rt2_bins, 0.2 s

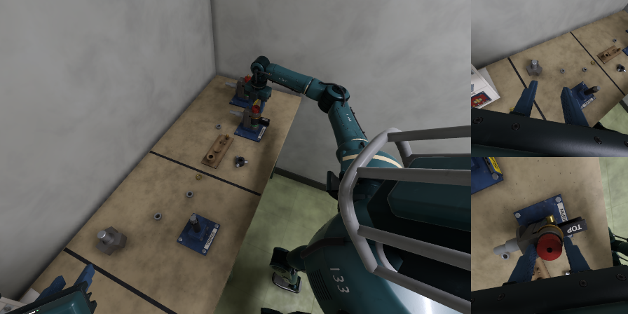R 424 -609 155, 0 0 -100, -97 24 0, 46. L 587 202 366, 46 -54 -71, -76 -64 -1, 40. Base. Camera 287 171 819, 17 -58 -80, -96 -30 0

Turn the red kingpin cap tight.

0 128 128 128 129 128 210 149 128 128 128 128 128 128 163 128 128 128
